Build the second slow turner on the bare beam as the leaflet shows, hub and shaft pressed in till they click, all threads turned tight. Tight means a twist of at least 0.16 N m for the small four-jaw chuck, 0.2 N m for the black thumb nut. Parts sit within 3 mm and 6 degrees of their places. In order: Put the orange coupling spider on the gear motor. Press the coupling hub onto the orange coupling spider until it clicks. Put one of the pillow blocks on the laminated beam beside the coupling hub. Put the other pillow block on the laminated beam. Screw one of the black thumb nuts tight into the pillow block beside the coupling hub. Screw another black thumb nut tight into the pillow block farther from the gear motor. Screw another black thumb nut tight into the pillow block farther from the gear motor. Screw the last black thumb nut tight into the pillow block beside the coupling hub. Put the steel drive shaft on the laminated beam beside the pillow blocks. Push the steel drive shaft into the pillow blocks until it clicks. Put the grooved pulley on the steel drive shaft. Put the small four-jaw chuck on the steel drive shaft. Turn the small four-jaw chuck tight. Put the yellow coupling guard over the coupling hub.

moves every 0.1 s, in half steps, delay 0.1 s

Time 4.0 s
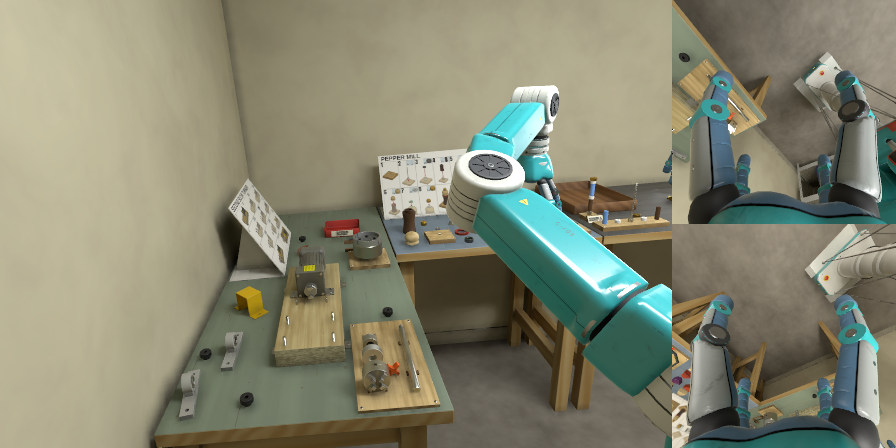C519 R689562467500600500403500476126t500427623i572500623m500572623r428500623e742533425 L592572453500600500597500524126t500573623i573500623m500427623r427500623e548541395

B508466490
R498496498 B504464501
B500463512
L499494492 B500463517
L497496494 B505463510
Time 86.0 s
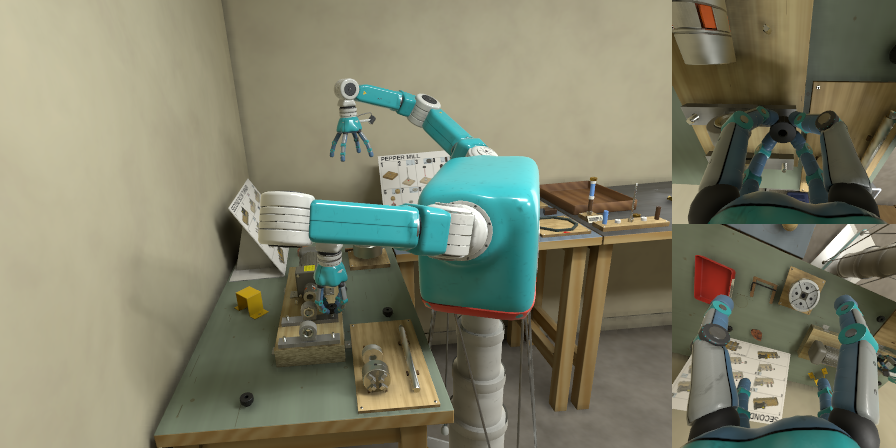C519 R508562611500600500460500409126t500427623i572500623m500572623r428500623e574533628 L486637486496600501569502573021t500516623i518500622m500482622r483500622e474554420

Li478502487r523502486
Li477502487r523502486
Li477502487r523502486
Li477502487r523502486
Li477502487r523502486
Li477502487r523502486
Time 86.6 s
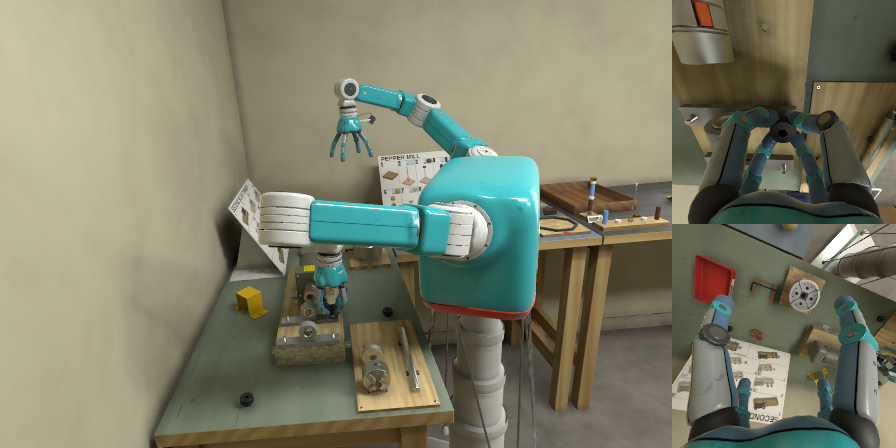C519 R508562611500600500460500409126t500427623i572500623m500572623r428500623e574533628 L486637486496600501569502572021t500516623i518500622m500482622r483500622e474554420

Li477502487r523502486
Li477502487r523502486
Li477502487r523502486
Lt500492496i488501495m500512495r512501494
Lt500501500i499500500m500501500r501500500
Lt500501500i501500500m500499500r499500500
Lt500502500i502500500m500498500r498500500
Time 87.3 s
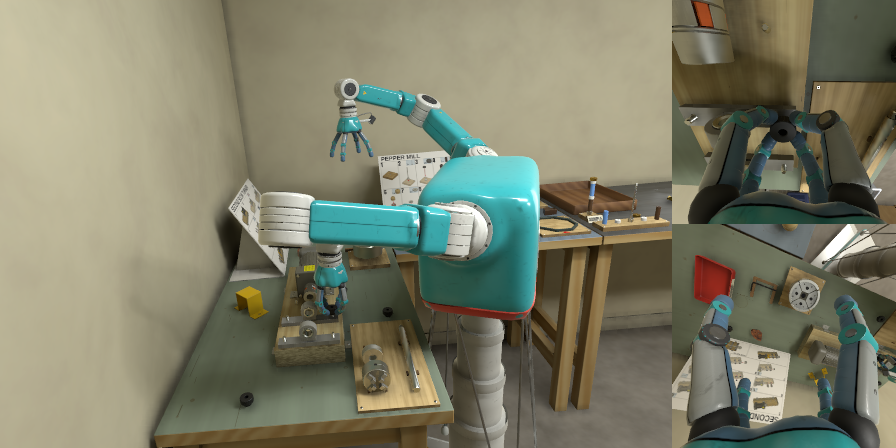C519 R508562611500600500460500409126t500427623i572500623m500572623r428500623e574533628 L486637486496600501569502573024t500518623i519500623m500481623r482500623e474554420

hold
Li501500499
hold
hold
L510498499500502498500
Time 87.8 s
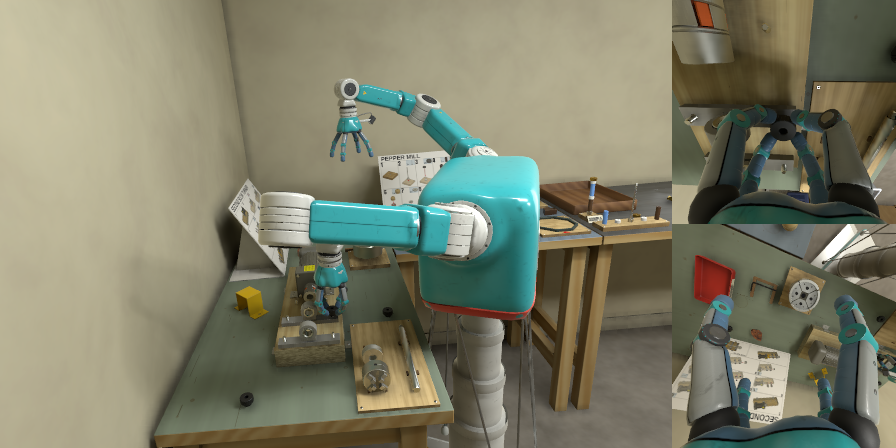C519 R508562611500600500460500409126t500427623i572500623m500572623r428500623e574533628 L486637486496600501569502573027t500519623i521500622m500479623r480500623e474554420

L528500498501502494500
L528500506499500494500m500501499
L508500523498500496500i497500500m500504498
L484498527m500508498
L466496517m500513497
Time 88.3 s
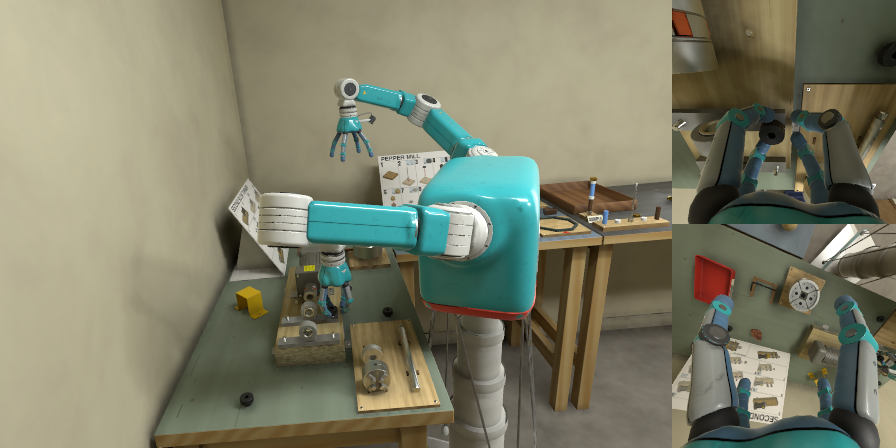C519 R508562611500600500460500409126t500427623i572500623m500572623r428500623e574533628 L489638487499600500569501572036t500519623i522500623m500470625r480500623e473555423

L466498497m500515496
L472498478m500513496
L483500466m500509497r510500497
L499500464m500500501r512500496
L517500467m500496501r511500496
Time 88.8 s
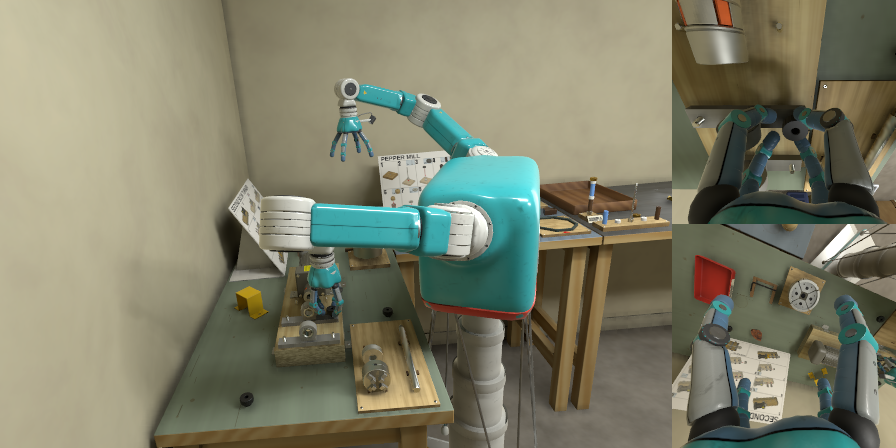C519 R508562611500600500460500409126t500427623i572500623m500572623r428500623e574533628 L483638486500600501569500572026t500523624i520500623m500484621r474500625e474555419

L534502473t500491497
L537502491t500488496m500497501r501500500
L535500517t500489496i495500498r497500501e489498531
L523500534i489500497e486500545
L503498538t500501500i486500495r497500501e488500545
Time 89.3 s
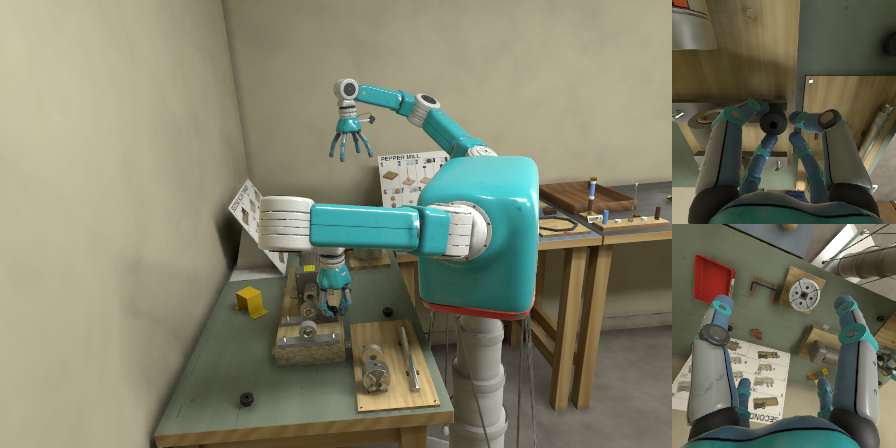C519 R507562611500600500460500409126t500427623i572500623m500572623r428500623e574533628 L489638485499600500569500572024t500516621i530500625m500479623r482500622e474555418

L479498532t500503502i488500496
L464500521t500504501m500511497
L466500499t500502501i500500501m500514496
L472498476i503500501m500512495r504500499
L481500462m500508496r510500497
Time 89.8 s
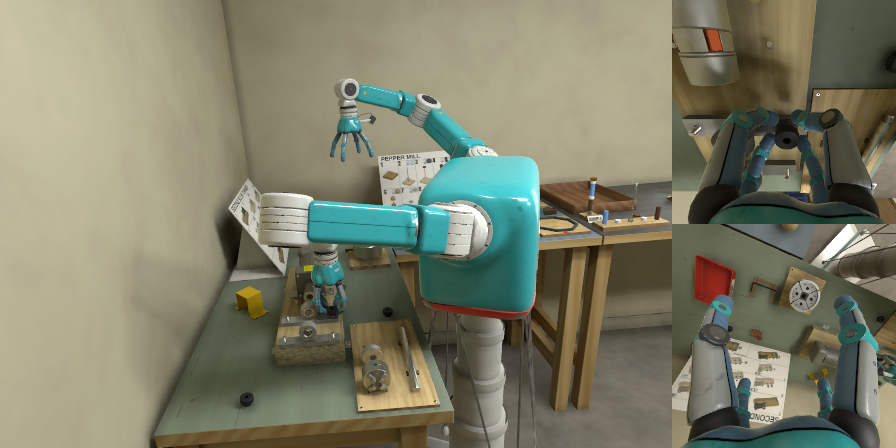C519 R508562611500600500460500409126t500427623i572500623m500572623r428500623e574533628 L484638488500600500569500572026t500520623i517500622m500480623r471500625e473555423

L499498464i502500501m500501500r512500497
L519500467m500497502r510500497
L534502473t500490497m500496502r507500498
L537502491t500488496r501500500
L535500517t500489496r497500501
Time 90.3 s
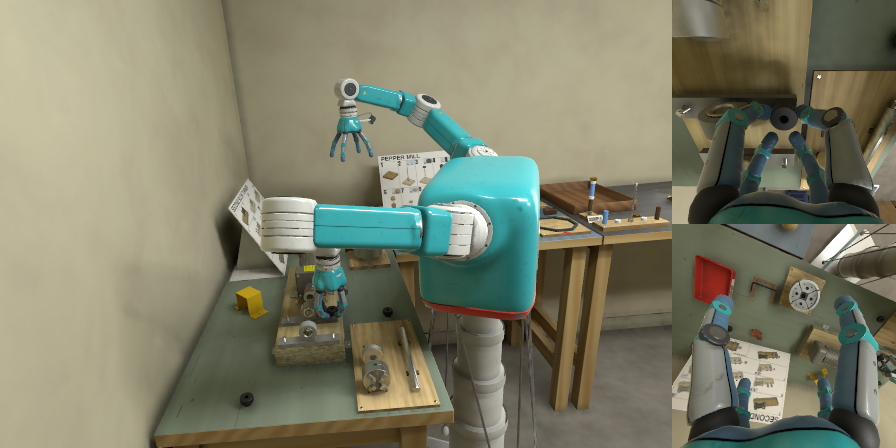C519 R508562611500600500460500409126t500427623i572500623m500572623r428500623e574533628 L486638482499600501569500572031t500526625i525500624m500481622r483500621e475555415

L523500536i489500496
L503498540t500501501i485500496e486500543
L479498532t500503501i487500495e493496532
L464498519t500504501i493500498m500511498
L466500499i501500500m500514496
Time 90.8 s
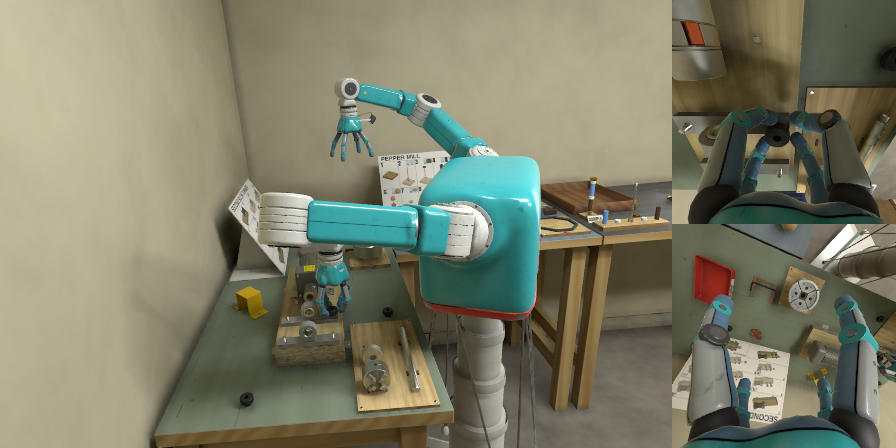C519 R508562611500600500460500409126t500427623i572500623m500572623r428500623e574533628 L487638489500600500569500572034t500518622i517500621m500470625r479500623e473555424

L472498478i504500502m500513496
L481500462r510500497
L497498462m500500501r512500496
L519500467t500495499m500497501r510500497
L536502475t500493498i499500500m500498501r504500499
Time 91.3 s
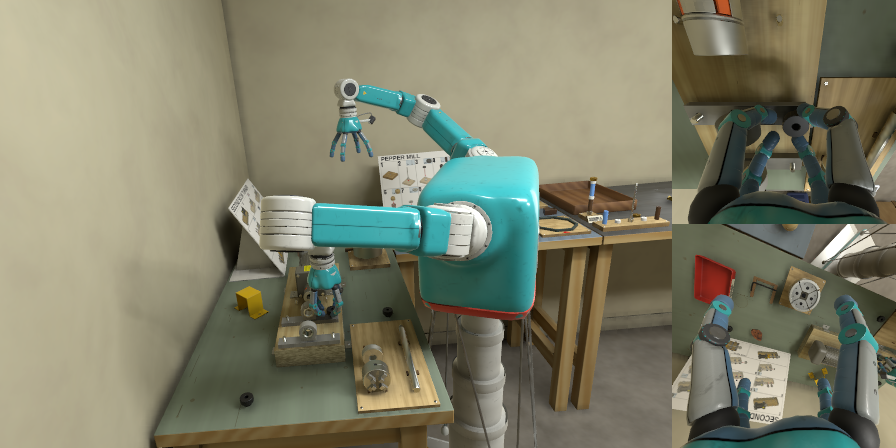C519 R508562611500600500460500409126t500427623i572500623m500572623r428500623e574533628 L483638484500600501569499572033t500529625i520500623m500483622r480500622e475555417

L537500493t500488495i491500496m500507497r506500497
L535500519t500487494i479500490m500514493r511500494
L525500534t500490495i475500490r510500495
L509498539t500504503i492500498m500492503r491500504
L491498535i494500499m500497502r487500506
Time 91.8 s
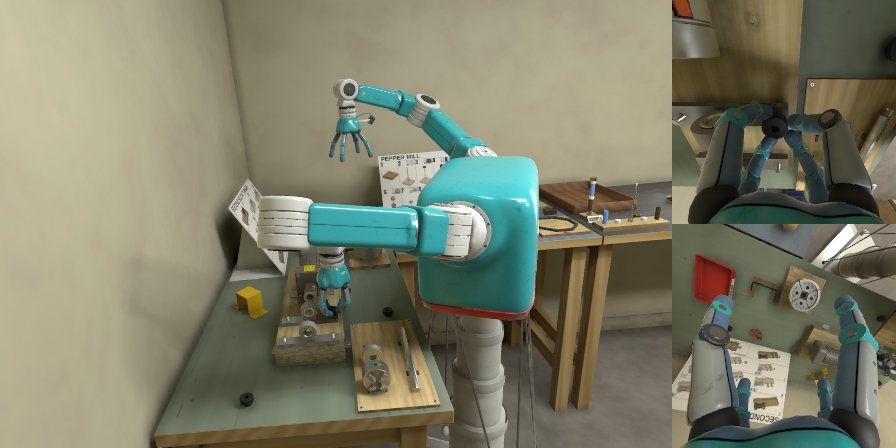C519 R507562611500600500460500409126t500427623i572500623m500572623r428500623e574533628 L488638485499600499569501573023t500514619i524500624m500477623r490500618e474555420

L472498524r487500506
L466500501i501500500m500509498r495500502
L472500476t500501500m500508498e508494473
L483498462m500504499r508500498
L501498464m500501500r510500498
